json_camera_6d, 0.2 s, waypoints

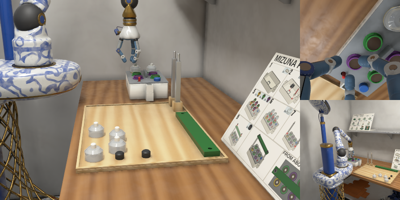R -89 -183 1460, -1 96 29, 96 -7 25, 32, tips 0 -24 146, 21 12 146, -21 12 146. Base. Camera 394, 0 -96 -28
{"arm": {"position": [-0.089, -0.183, 1.460], "rotation": [-0.263, -0.283, 0.922, 0.965, -0.070, 0.254], "gripper": 0.032, "thumb": [0.000, -0.024, 0.146], "index": [0.021, 0.012, 0.146], "middle": [-0.021, 0.012, 0.146]}, "base": [0.000, 0.000, 0.000]}

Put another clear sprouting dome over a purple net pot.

{"arm": {"position": [-0.097, -0.168, 1.407], "rotation": [-0.262, -0.276, 0.925, 0.965, -0.065, 0.254], "gripper": 0.032, "thumb": [0.000, -0.023, 0.147], "index": [0.021, 0.012, 0.146], "middle": [-0.021, 0.012, 0.146]}, "base": [0.000, 0.000, 0.000]}
